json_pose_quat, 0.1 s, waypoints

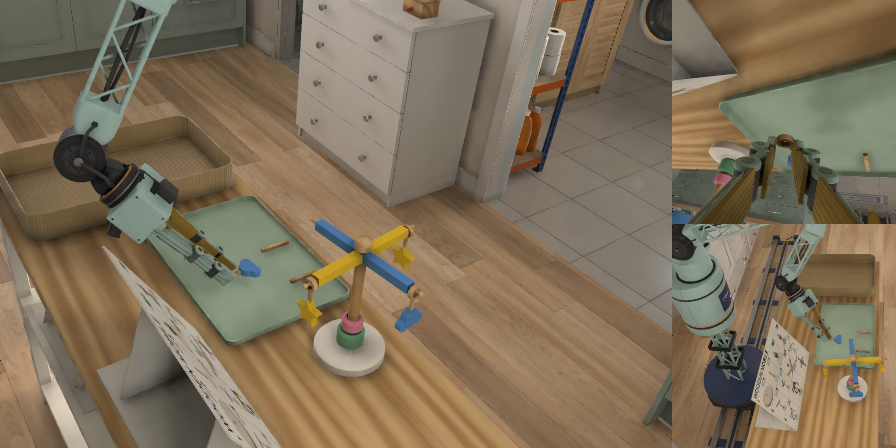R 661 -114 85, 58 -41 -70, 49 87 -10, 23. Camera 195 -1041 946, 51 64 -58, 82 -57 9
{"arm": {"position": [0.661, -0.114, 0.085], "rotation": [0.357, 0.215, 0.898, -0.141], "gripper": 0.023}}

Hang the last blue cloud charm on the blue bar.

{"arm": {"position": [0.674, -0.119, 0.110], "rotation": [0.336, 0.076, 0.914, -0.215], "gripper": 0.015}}
